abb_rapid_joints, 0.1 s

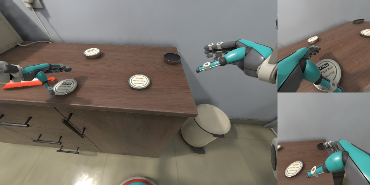R joints 57 42 -5 143 52 -95 97, 360 -112 948, 43 74 -52, 89 -44 12, 63, tips 10 -8 81, 14 69 82, 3 70 83, -8 70 80, -19 69 68. L joints 23 64 15 100 95 -72 17, 379 270 837, 8 -61 -79, -99 1 -11, 63, tips 10 20 74, 14 -82 75, 3 -82 76, -9 -82 73, -19 -78 60. Torso joints 176. Camera 151 8 1062, 66 6 -75, 9 -100 0
T_ROB_R: MoveAbsJ [57.5,41.8,-5.3,143.4,52.3,-95.3,97.3], vmax, fine, tool0;
T_ROB_R: g_MoveTo 63.4;
T_ROB_R: Set_thumb [9.8,-7.6,81.3];
T_ROB_R: Set_index [13.9,69.4,82.1];
T_ROB_R: Set_middle [2.6,69.8,82.7];
T_ROB_R: Set_ring [-8.3,70.1,80.3];
T_ROB_R: Set_little [-18.6,68.6,67.6];
T_ROB_L: MoveAbsJ [22.5,63.7,15.4,100.1,95.0,-71.5,16.6], vmax, fine, tool0;
T_ROB_L: g_MoveTo 63.4;
T_ROB_L: Set_thumb [9.9,20.1,74.0];
T_ROB_L: Set_index [13.8,-81.8,74.6];
T_ROB_L: Set_middle [2.6,-82.3,75.7];
T_ROB_L: Set_ring [-8.6,-82.4,72.5];
T_ROB_L: Set_little [-18.9,-78.4,59.8];
Set_torso [176.3];

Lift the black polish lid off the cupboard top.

T_ROB_L: MoveAbsJ [20.4,62.1,16.0,100.0,94.1,-70.5,14.9], vmax, fine, tool0;
T_ROB_L: Set_thumb [10.0,20.2,74.3];
T_ROB_L: Set_index [13.8,-81.8,75.2];
T_ROB_L: Set_middle [2.6,-81.6,75.6];
T_ROB_L: Set_ring [-8.2,-81.9,73.2];
T_ROB_L: Set_little [-19.2,-79.1,59.0];
